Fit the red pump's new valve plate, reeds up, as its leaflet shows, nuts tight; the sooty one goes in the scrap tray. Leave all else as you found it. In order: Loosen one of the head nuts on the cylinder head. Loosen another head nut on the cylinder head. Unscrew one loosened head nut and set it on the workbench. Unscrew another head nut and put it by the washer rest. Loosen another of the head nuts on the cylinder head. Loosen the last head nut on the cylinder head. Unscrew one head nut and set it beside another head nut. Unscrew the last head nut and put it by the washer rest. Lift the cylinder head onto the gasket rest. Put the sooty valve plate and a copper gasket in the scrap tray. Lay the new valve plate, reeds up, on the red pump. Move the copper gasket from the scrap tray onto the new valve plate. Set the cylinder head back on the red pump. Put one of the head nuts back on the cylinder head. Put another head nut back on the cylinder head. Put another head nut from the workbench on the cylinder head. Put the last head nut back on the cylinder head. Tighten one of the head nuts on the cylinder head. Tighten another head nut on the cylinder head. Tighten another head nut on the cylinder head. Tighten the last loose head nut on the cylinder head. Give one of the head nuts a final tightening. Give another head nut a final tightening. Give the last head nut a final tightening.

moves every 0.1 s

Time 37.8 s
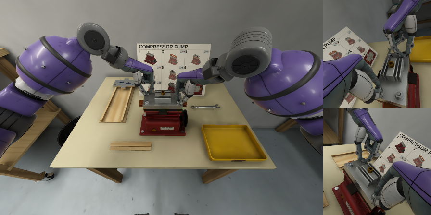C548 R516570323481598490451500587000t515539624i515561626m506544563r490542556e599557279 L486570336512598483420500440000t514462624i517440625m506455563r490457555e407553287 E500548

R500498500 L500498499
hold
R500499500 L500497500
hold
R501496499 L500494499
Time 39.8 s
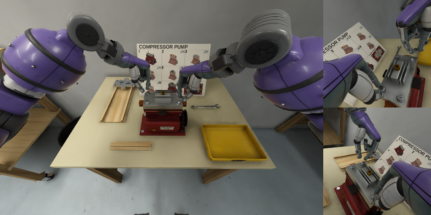C548 R518564321482598490450500587000t515538624i515561625m507545562r490543556e600553280 L483566336514598485434497425001t515465624i516441626m507456574r490460566e405551287 E500548

L496507504498484501500
L497509503499489501500
L500509503499493501500
L505506506500493501500
L511502506500492500500
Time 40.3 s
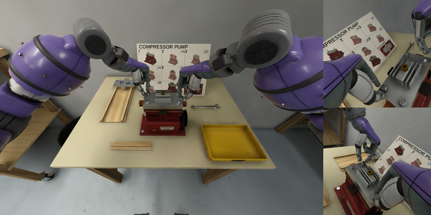C548 R518564321482598490450500587000t515538624i515561625m507545562r490543556e600553280 L484570339515598486450495414004t515467625i515439626m507456574r490460566e406552287 E500548

L518499499e510497508
L519499489500497500500
L508500479500495500500
L492500478500494500500t503495499
L480500490500496500500t501499500
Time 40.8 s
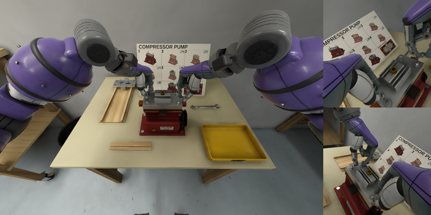C548 R518564321482598490450500586000t515538624i515561625m507545562r490543556e600553280 L486570331517598487458495409004t515467624i516440626m507456574r490460566e405552287 E500548

L480500506500497500500
L489501522500494501500
L502500527500492500500i498494501
L518502514i498488503
L522503497500497501500i497486504
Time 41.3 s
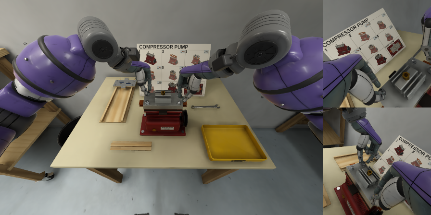C548 R518564321482598490450500587000t515538624i515561625m507545562r490543556e600553280 L487570338518598488465495406008t513471625i516440625m507456574r490460566e407551288 E500548

L510501481501495501500i499496501
L495501477500493500500i500501500
L481500488
L478500502
L480500514t499501500
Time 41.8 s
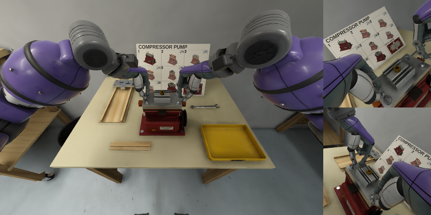C548 R518564321482598490450500587000t515538624i515561625m507545562r490543556e600553280 L483570332518598489471495404000t516466625i517445624m507456574r490460566e404552286 E500548

R498500501 L484500520i498496501
L495501513i498493502
hold
hold
hold
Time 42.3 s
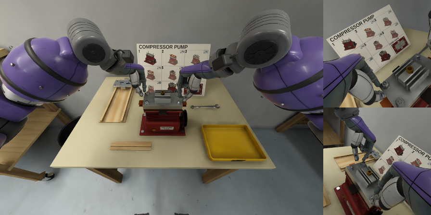C548 R518564321482598490450500586000t515538624i515561625m507545562r490543556e600553280 L481570336518598489472495404004t515467625i515439626m507456574r490460566e404552286 E500548

L501499500501503500500t500501500
L502498500501506500500t500502500i500499500
L503498500501510499500i500498500e497497499
L504498500502514499500
L506499500502517499500t500503500i500497500
